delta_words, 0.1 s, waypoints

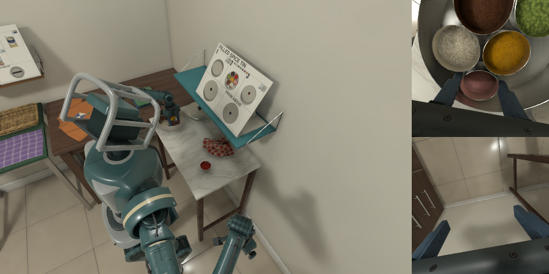R 143 879 264, 14 99 9, -51 0 86, 110. L -203 1038 1073, 12 99 -8, 62 -1 78, 60. Base. Camera 1084, 1 74 67, 100 -1 0

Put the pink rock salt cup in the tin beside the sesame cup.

R right 0 tipaway 0 L left 2 down 3 near 1 ccw 1 close 3 B500499500
